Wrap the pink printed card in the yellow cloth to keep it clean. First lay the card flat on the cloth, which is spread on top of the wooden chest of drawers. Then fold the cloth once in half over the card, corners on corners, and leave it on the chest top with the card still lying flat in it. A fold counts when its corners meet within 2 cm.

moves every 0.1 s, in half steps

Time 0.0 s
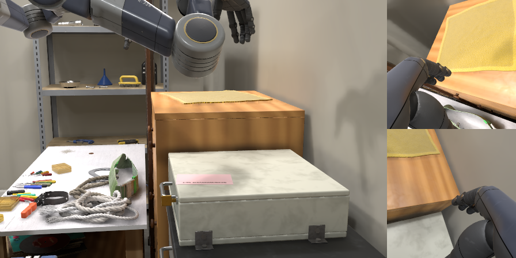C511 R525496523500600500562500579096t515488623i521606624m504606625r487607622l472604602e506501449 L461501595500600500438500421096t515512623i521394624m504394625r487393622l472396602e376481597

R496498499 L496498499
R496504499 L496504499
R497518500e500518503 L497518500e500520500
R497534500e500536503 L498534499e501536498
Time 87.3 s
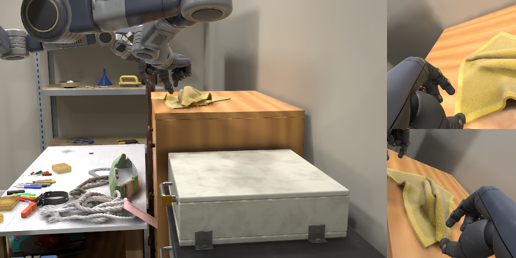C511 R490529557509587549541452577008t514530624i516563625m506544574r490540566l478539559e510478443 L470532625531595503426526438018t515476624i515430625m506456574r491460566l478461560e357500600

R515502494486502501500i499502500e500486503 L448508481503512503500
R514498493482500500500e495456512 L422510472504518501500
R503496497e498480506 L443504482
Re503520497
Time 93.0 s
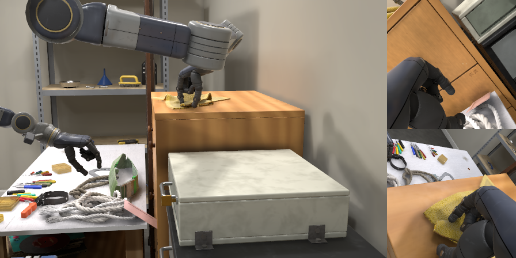C511 R500542567490599508430488570023t515521624i515573626m506544574r490540566l478539559e511501472 L427592559544590503410544494018t515476624i515430625m506457574r491460566l478461560e306537552

hold
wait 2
Rt500502500i500497500
R498500499t501507499i501493499m500500498r500500498l500500499
R497500500t501512498i501488498m500500497r500500497l501500497
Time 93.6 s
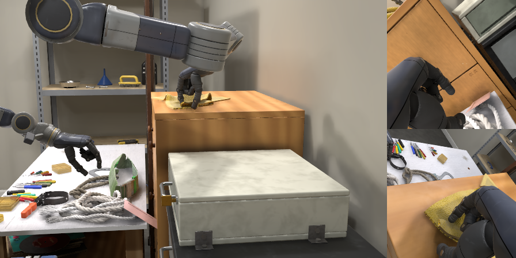C511 R500543567490599508430488571020t515523624i515572625m506544574r490540566l478539559e511501472 L427592559544590503410544493018t515476624i515430625m506457574r491460566l478461560e306537552

Rt501517496i502482495m500500497r500500497
R497500500t499498501i499501501m500500502r500500502l500500501
Rt499496501i499503501
R497498500t500503500i500497500m499500500r500501500l500500501
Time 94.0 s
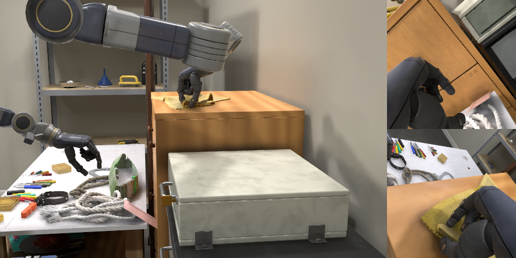C511 R500543568491599508430488571010t515529623i516564625m506544574r490540565l479539559e511501472 L427592559544590503410544494018t515476624i515430625m506457574r491460566l478461560e306537552

Rt502515496i502485496m500500497r500500497l501500497
R497498500t502517495i502484495
R497498500t501513496i502487495m500500497r500500497
Rm500500497r500500497l501501498
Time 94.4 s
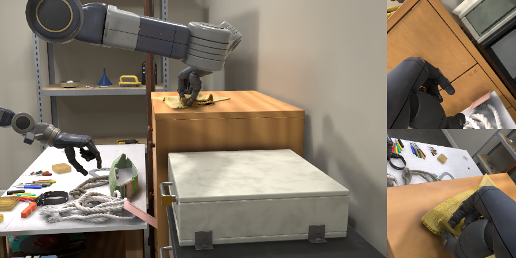C511 R500543568491599508430488571000t516538621i516557623m506544571r490540563l479539556e511501473 L427592559544590503410544493018t515476624i515430625m506457574r491460566l478461560e306537552

R497498500m500500497l500501498
Rt501511497i502488496m500500497r500500497l500500498
R497498500m500500497l500500498
Rt501511496i502487495m500500497r500501497l500501498
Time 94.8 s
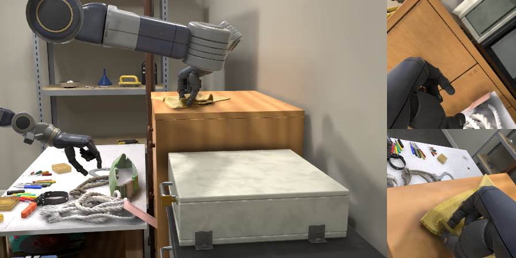C511 R500543568491599508430488571000t516539622i517557624m506544566r491540559l479540553e511501473 L427592559544590503410544494018t515476624i515430625m506457574r491460566l478461560e306537552

R496498499t501512496i502485495m500500497
Rl500501499
Rt501513495m500501498r499501499l500501499
R498500499t501515495i503485494
R498498499r499501499
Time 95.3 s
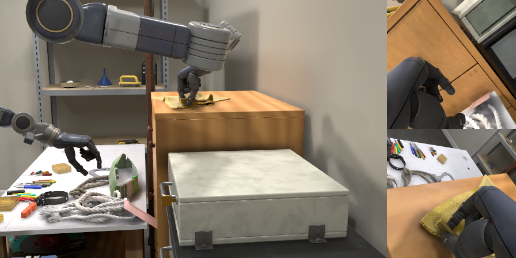C511 R499543568491599508430488571000t516539623i516556624m506545563r490541557l478541551e511501473 L427592559544590503410544493018t515476624i515430625m506457574r491460566l478461560e306537552

R498496499r500502499
R503486497t501515494i502484493
R505476497i502483493
R510470498
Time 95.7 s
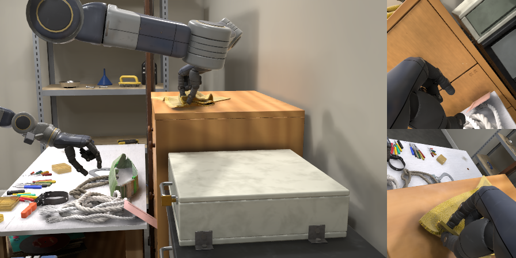C511 R500541568491599508430488571000t516539623i516556624m506545563r490543556l478542551e511500473 L427592559544590503410544493018t515476624i515430625m506457574r491460566l478461560e306537552

R510468498t501515494
R507474498
R504480498t501516494
R500488497
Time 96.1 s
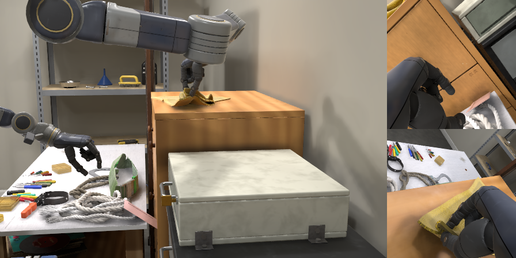C511 R502534568491599508430488571000t516539623i517556625m507545563r490543556l478542551e511497474 L427592559544590503410544493018t515476624i515430625m506457574r491460566l478461560e306537552

hold
hold
hold
R500502490498500499500
R501506483497502497500e503492487
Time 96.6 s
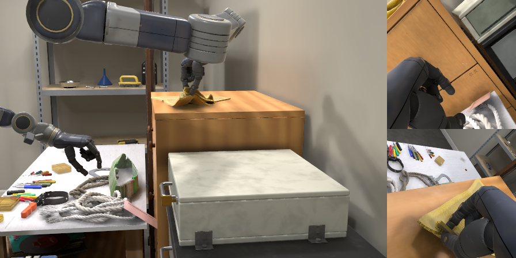C511 R502534568491599508430488571000t516539623i517556625m507545563r490543556l478542551e511497473 L427592559544590503410544493018t515476624i515430625m506457574r491460566l478461560e306537552

R502508473495504496500
R502510466495504496500
R502514466495504496500
R501516470495504496500
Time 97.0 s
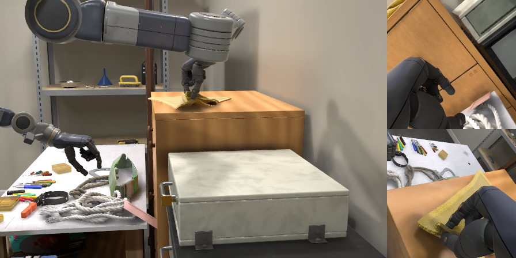C511 R503537561494600504432493573000t516539623i517556625m507545563r490543556l478542551e512497467 L427592559544590503410544494018t515476624i515430625m506457574r491460566l478461560e306537552

R499518479
R497520487
R498520490498500499500
R499514492
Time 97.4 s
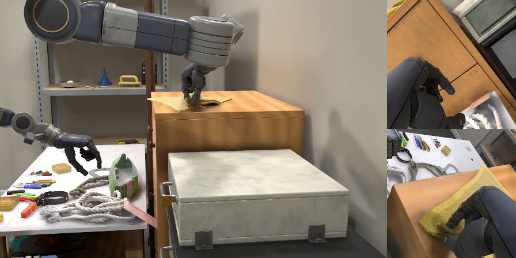C511 R503541558495600503433494574000t516539623i517556625m507545563r490543556l478542551e512499464 L427592559544590503410544494018t515476624i515430625m506457574r491460566l478461560e306537552

R501508493t501511496i502487495m500500502r500499502l500499501
Rt500501499i500498499m500499507r500499503l501498505
R502502494t499494501i499504501m500500507r500498508
R502500494t499492501i499507501m500499508r500499505l501499506
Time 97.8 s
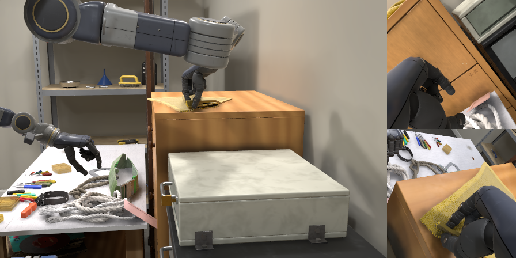C511 R504542557495600503433495574000t516538623i516556625m507544567r490542559l479540554e512499464 L426592559544590503410544494018t515476624i515430625m506457574r491460566l478461560e306537552

R502500494t499491501i498509501
R501500496t500494500i499508500m500499504r500500502l500499502
R501500496t500495500i499509500l500500502
R501500496i499508500r500500502
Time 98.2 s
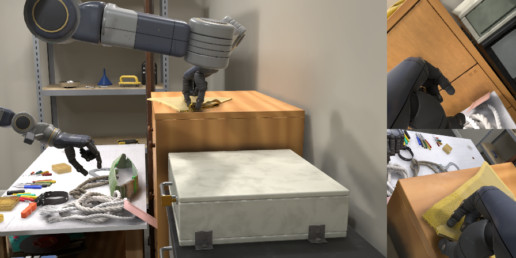C511 R505542556495600502433495574011t515528624i515565625m507543574r490541564l479539559e512500463 L427592559544590503410544494018t515476624i515430625m506457574r491460566l478461560e306537552

R501500496t500496500i499509500r500500502
Ri499508500
R500498497i500506500r500499501
Ri500502500
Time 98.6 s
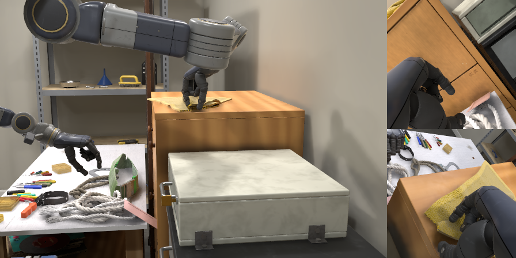C511 R505542555495600502433495574019t515525624i515575625m507543574r490540566l479539560e512500462 L427592559544590503410544493018t515476624i515430625m506457574r491460566l478461560e306537552

Ri500500501
R498500499i500498501
Ri500498501
Ri500497500
Ri500497500
Ri500496499
R498500499t500499500
Rt501505500i501493499m500500499r500500499l500500499
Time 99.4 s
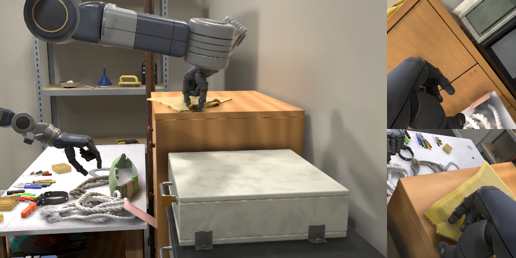C511 R505542555495600502433495574017t515524624i515570625m507543574r490540566l479539560e512500462 L427592559544590503410544493018t515476624i515430625m506457574r491460566l478461560e306537552

R497500500t500502500i500497500m500501500r499500500
R493500502t501503500i501497500
R493500502t500509498i501490498m500500498r500501498l500500498
R493500502t501517495i502484495m500500497r500500497l501500497e501496506
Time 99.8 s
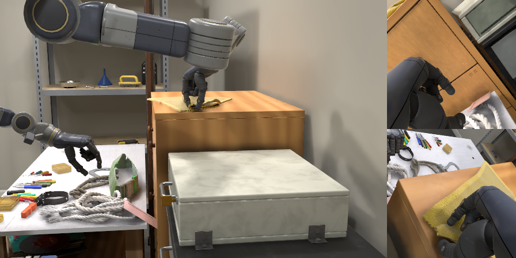C511 R504543556495600502433495574010t515529624i516565625m507544573r490540565l478539559e512500463 L427592559544590503410544494018t515476624i515430625m506457574r491460566l478461560e306537552

R495500503t501518494i502483494m500500497e500494503
R495500503i502488496m500500497r500500497l501501498 L498500499
R493498502t501509497m500500497r500500497l501500498
R493498502m500500497l500500498
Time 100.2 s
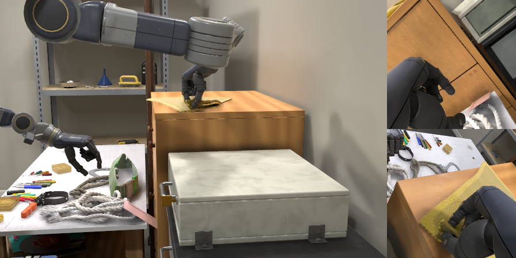C511 R504543557495600502433495574000t516539621i517556622m507544569r490540562l479540555e512499464 L427592559544590503410544494018t515476624i515430625m506457574r491460566l478461560e306537552

R496498502t501510497i502490497m500500497r500500497l500500498
R496496502t501511497i502489496m500500497l500500498
R496496502i502488496m500500497r500501497l500501498
R496498502t501512496i502487495m500500497l500501498
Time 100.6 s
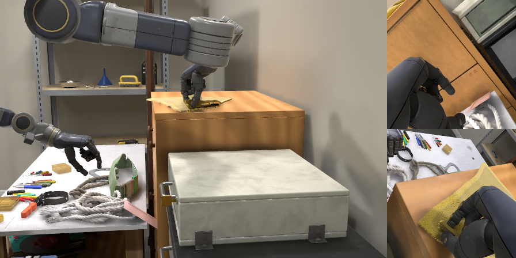C511 R503542558495600502433495574000t516539622i517556623m507544565r490540559l478540553e512499464 L427592559544590503410544494018t515476624i515430625m506457574r491460566l478461560e306537552

R496498502t501513496m500501498r500501498
Ri502486495m500501498r500501499l500501499
Rt501513495
Rt501514495i502485494r500501499
Ri502485494r500501499
Rr500501499
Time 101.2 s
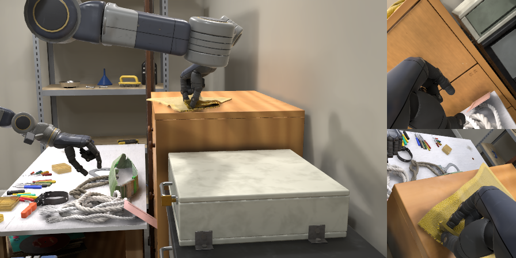C511 R503542558495600502433495574000t516539623i517556624m507545563r490542556l478542551e512499464 L427592559544590503410544494018t515476624i515430625m506457574r491460566l478461560e306537552

R498498499t501515494r499501499
R500494500
R503482500
R506472499
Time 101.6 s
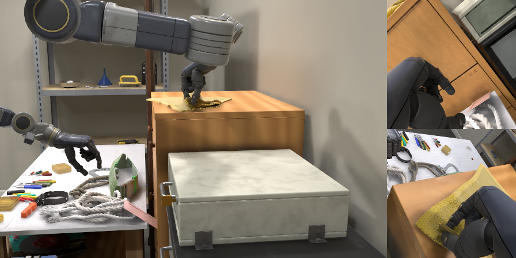C511 R503540558495600502433495574000t516539623i516556624m507545563r489543556l478542551e512498465 L427592559544590503410544494018t515476624i515430625m506457574r491460566l478461560e306537552

R508468499
R510466500
R507472501e502478507
R504480501
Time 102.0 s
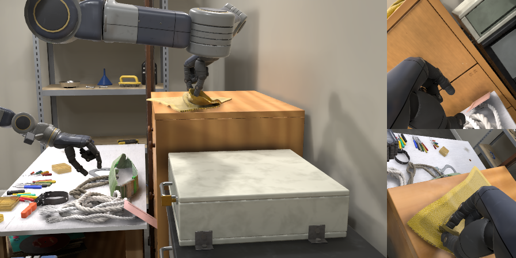C511 R505533559495600502433495574000t516539623i516556624m507545563r489543556l478542551e512494466 L427592559544590503410544494018t515476624i515430625m506457574r491460566l478461560e306537552

hold
R498496499
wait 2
R504494498501500498500
R513488500504502498500
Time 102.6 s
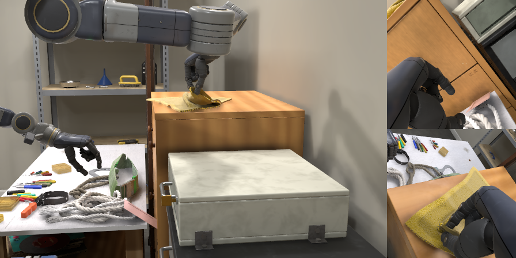C511 R506532559496600503433495574000t516539623i516556624m507545563r489543556l478542551e512493466 L427592559544590503410544493018t515476624i515430625m506457574r491460566l478461560e306537552

R524478502505502497500
R533472504506502492500
R539470506508504491500
R545472506509504489500
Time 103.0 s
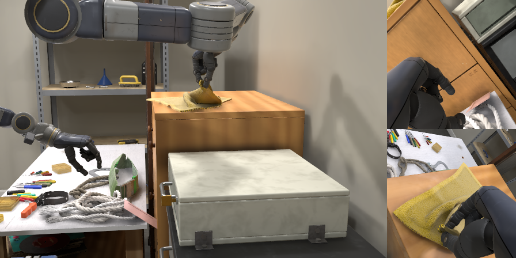C511 R514527560500600508435495575000t516539623i516556624m507545563r489543556l478542551e513491466 L427592559544590503410544494018t515476624i515430625m506457574r491460566l478461560e306537552

R555474506512504489500
R560478508512506489500i503484493
R563482508511506486500e501484508
R563484508511506486500
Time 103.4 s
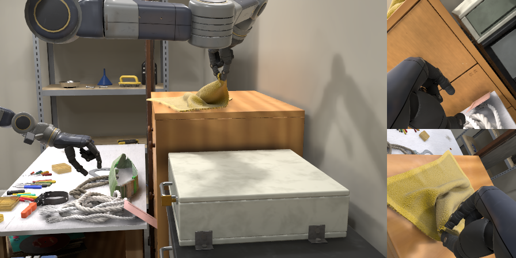C511 R527522563510598516437494577000t516539623i518556624m507545563r489543556l478542551e513489467 L427592559544590503410544493018t515476624i515430625m506457574r491460566l478461560e306537552

R562490507511506486500
R560500508511504486500
R558514509511504486500
R555524509510506488500
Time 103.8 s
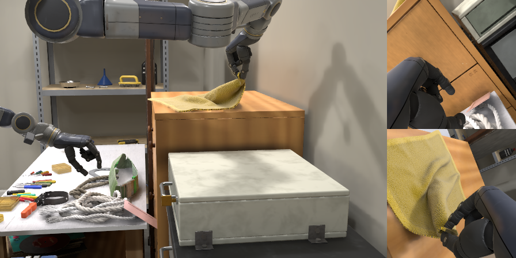C511 R542522565520595523439493579000t516539623i518556624m507545563r489543556l478542551e512489469 L427592559544590503410544494018t515476624i515430625m506457574r491460566l478461560e306537552

R556528507510506488500
R555530509510504488500
R553528508511504486500
R552528506510506488500
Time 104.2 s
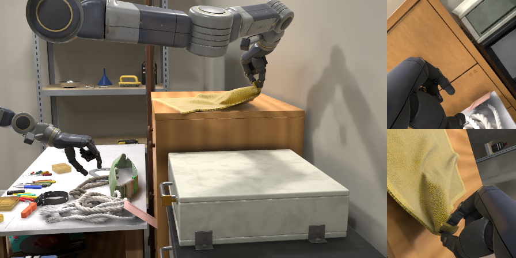C511 R553528567528592529441493581000t516539623i518555624m507545563r489543556l478542551e512494473 L427592559544590503410544494018t515476624i515430625m506457574r491460566l478461560e306537552

R545528506509506489500e498510519
R537528505508504491500
R529526503506502492500
R522524505505502494500
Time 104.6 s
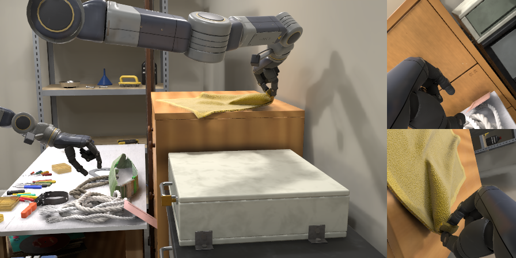C511 R563535569536587533443492582000t516539623i518555624m507545563r489543556l478542551e511497476 L427592559544590503410544493018t515476624i515430625m506457574r491460566l478461560e306537552

R520522504502502494500
R517522501502502494500
R513516500
R506510499503502497500
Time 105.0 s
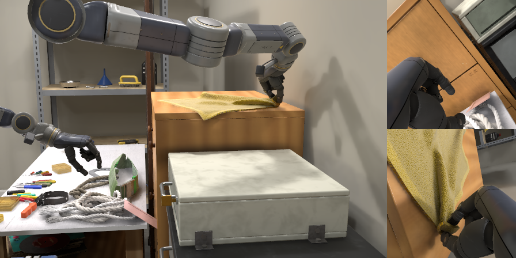C511 R569540570540585535444492583000t516539623i518555624m507545563r489543556l478542551e510499480 L427592559544590503410544493018t515476624i515430625m506457574r491460566l478461560e306537552

R500502500
R500500497
hold
hold
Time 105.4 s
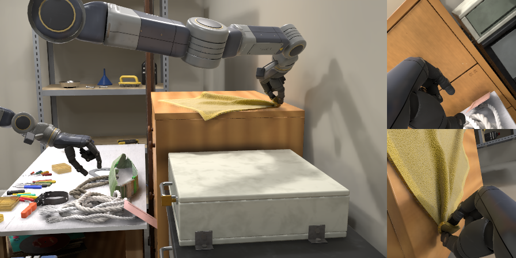C511 R569541570541584535445492583000t516539623i518555624m507545563r489543556l478542551e510499480 L427592559544590503410544494018t515476624i515430625m506457574r491460566l478461560e306537552

hold
R497502497
R498504496t501515495i501485494
R499504494t501513496i501487495
R499504494t501512496i501488495
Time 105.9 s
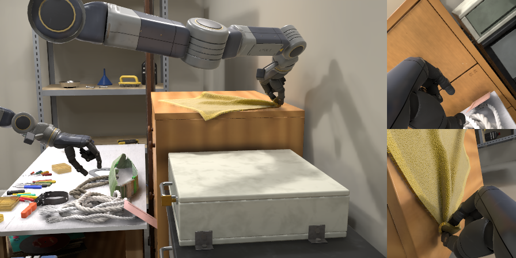C511 R569542570541584535445492583000t515539623i516556624m507545563r489543556l478542551e510500480 L427592559544590503410544494018t515476624i515430625m506457574r491460566l478461560e306537552

R502502494t501507497i501492497m500500502r500499502l500499501
R502500494t500498500i500500499m499499507r501498506l501497503
R501498493t500489501i499509501m499500507r501497507l501498507
R501496493t500491501i499508501m499499509r500499507
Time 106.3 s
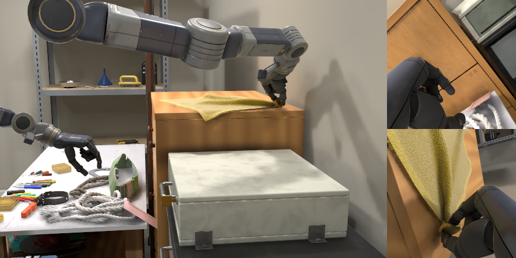C511 R570542569541584535445492583000t515536623i516558624m506544568r490540561l479539555e510500480 L427592559544590503410544493018t515476624i515430625m506457574r491460566l478461560e306537552

R501496493t500487501i499514501l500500504
R499492494t500495501i499509501r500501503
R497480495t500494500i499507500m500500501r500500502l500500501
R493468496i500502500
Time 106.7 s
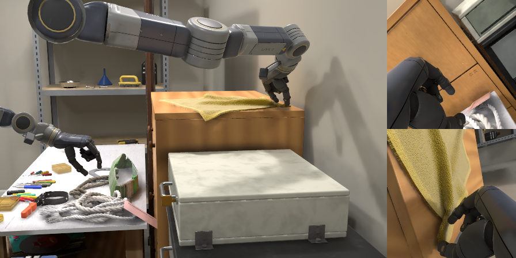C511 R571540568541584535445492583016t515526625i515571626m506543574r490540566l478539559e510499479 L427592559544590503410544494018t515476624i515430625m506457574r491460566l478461560e306537552

R490460500i500500499
R483458504t500499500i500499500
R464464519499504502500i500499500e506482487
R445472535496506502500t500501500i500498500
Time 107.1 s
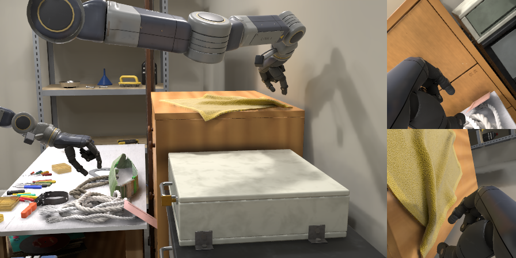C511 R567532570541585534446492584019t515523624i515571625m506543574r490540566l478539559e511496476 L427592559544590503410544494018t515476624i515430625m506457574r491460566l478461560e306537552

R431480547496508502500t500506499i500496499r500500499
R421482552496508502500t500502500i500498500r500501500
R419482555496510502500t500504499i500496499r500500499e500478513
R419482555496510502500t500499501i500499501r500500501e498472522
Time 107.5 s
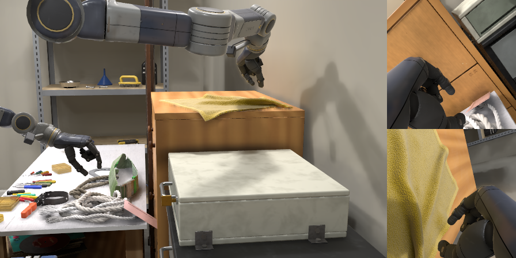C511 R551528581542586529452494587014t515527624i515568625m506543574r490540566l478539559e511492476 L427592559544590503410544494018t515476624i515430625m506457574r491460566l478461560e306537552

R420484553496510502500t500504500i500497500r500500499e494474529
R420488553497510503500t500499501i500501501r500500501e494472536
R421496552496510505500t500499500e490476541
R424502549495508503500e486482545
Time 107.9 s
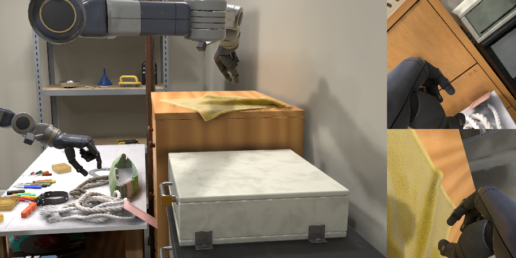C511 R534526593542588523458496591013t515527624i516567626m506543574r490540566l478539559e510486483 L427592559544590503410544493018t515476624i515430625m506457574r491460566l478461560e306537552

R425506550496508502500e483480549 Le502500501
R427510548497508503500e479482550
R425510547497508503500r500500499
R426508546497510503500
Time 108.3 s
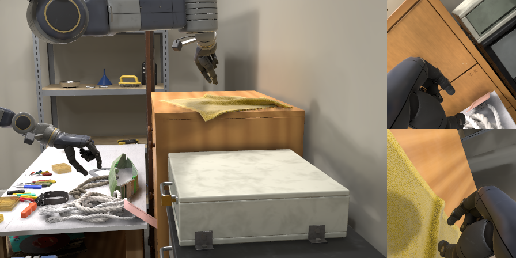C511 R517528604541589517464498593014t515526624i516568626m506543574r490540566l478539559e505482494 L427592559544590503410544493018t515476624i515430625m506457574r491460566l478461560e306538552

R428510547497510503500
R433510544496508502500
R446508534497506500500e469492544
R465504521500504500500e479492529
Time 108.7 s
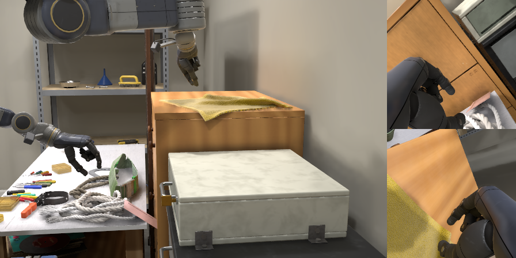C511 R503531614541590512470500595014t515526624i516568626m506543574r490540566l478539559e499480505 L426592559544590503410544493018t515476624i515430625m506457574r491460566l478461560e306537552

R484500507
hold
hold
hold
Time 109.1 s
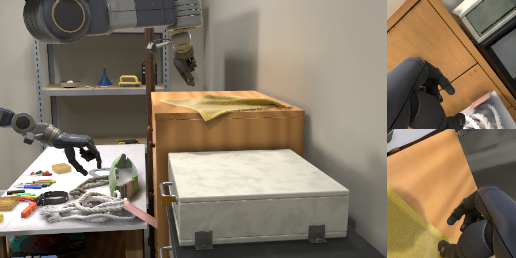C511 R501531615541590512471500596014t515526624i516568626m506543574r490540566l478539559e497480507 L426592559544590503410544493018t515476624i515430625m506457574r491460566l478461560e306537552

R500510497
R501524496
R505538494
R507544495
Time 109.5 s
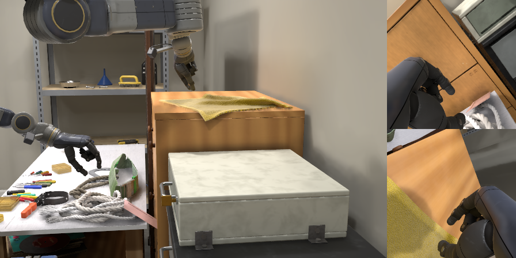C511 R502536615541590512471500596014t515526624i516568626m506543574r490540566l478539559e498483507 L426592559544590503410544493018t515476624i515430625m506457574r491460566l478461560e306537552

R507540495
R504532495
R501520496
R500512497
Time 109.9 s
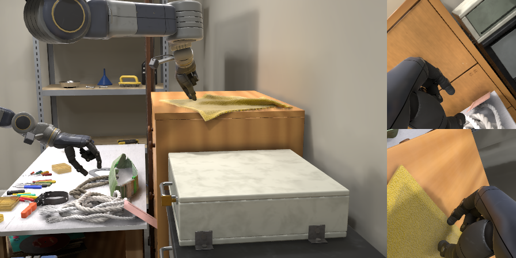C511 R503543614541590513471500596014t515526624i516568626m506543574r490540566l478539559e498487506 L426592559544590503410544493018t515476624i515430625m506457574r491460566l478461560e306537552

R499508504500502500500
R500506513499504502500e485498519
R501506524499506502500i499501500
R503506531500508500500
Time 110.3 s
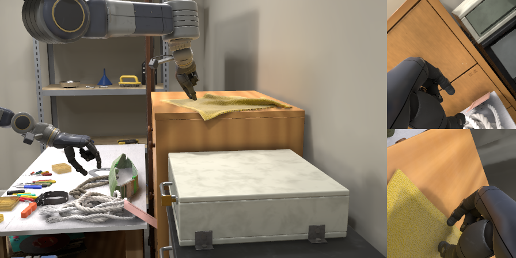C511 R503544617541591511473500596014t514525624i515566625m506543574r490540566l478539559e495487510 L426592559544590503410544494018t515476624i515430625m506457574r491460566l478461560e306537552

R500506531500508500500t502501500
R499506530500508500500
R499506530500508500500t503502500i500503500
R502506530500508500500
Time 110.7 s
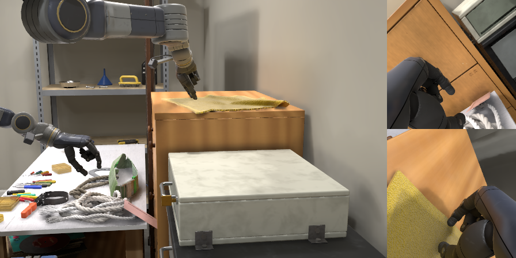C511 R503544624542590509479500598015t514525624i515566625m506543574r490540566l478539559e488488517 L426592559544590503410544493018t515476624i515430625m506457574r491460566l478461560e306537552

R500506528500508500500
R498506524500506500500t503503500i499503501
R497506516500504500500t502505499i500499500
R498506506t502509498i501494499m500500498r500500498l501500499
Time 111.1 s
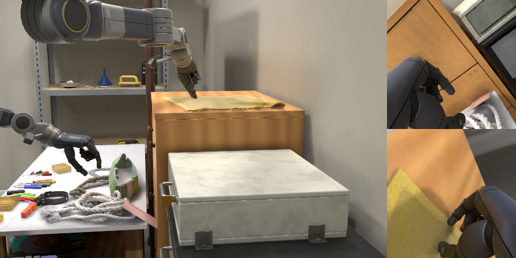C511 R504544630542590507484500599014t514526624i515566625m506543574r490540566l478539559e479490524 L426592559544590503410544493018t515476624i515430625m506457574r491460566l478461560e306537552

Rt502512498i502491498m500500497r500500497l501500497
Rt502508499i501493499m500500497r500500497
Rt501503500i500497500m500500497r500500497l501500497
Rm500500497r500500497
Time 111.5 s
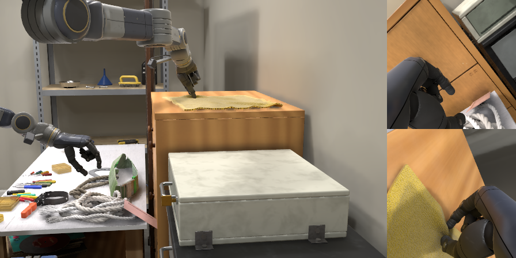C511 R503544630542590507484500599003t514534623i516560624m506543571r490540563l479539556e479490524 L426592559544590503410544493018t515476624i515430625m506457574r491460566l478461560e306537552

Rt501500500i500501500m500500497l500501498
Rt501499501r500501499
R501502496t501498501i500502501l500501500
R500496497t501497501i499503501m500500502r500500502l500500502
R499486494t501492501i499507501m500499504l501498503
